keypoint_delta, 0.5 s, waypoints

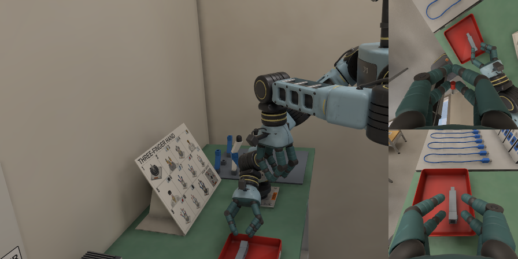R 82 593 887, -27 67 -69, -93 0 36, 28, tips 19 -22 131, 19 22 131, -19 23 131, -19 -22 131. L 169 383 806, 0 100 0, -61 0 79, 0, tips 19 3 130, 19 -7 131, -19 -11 131, -19 11 131. Base. Camera 674, -3 29 96, 100 10 0

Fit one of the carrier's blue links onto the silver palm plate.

R492431608523556572534559575t500500500i500500500m500500500r500500500 L500500500497500504503500497t500489494i500518490m500520490r500481490 B500500500
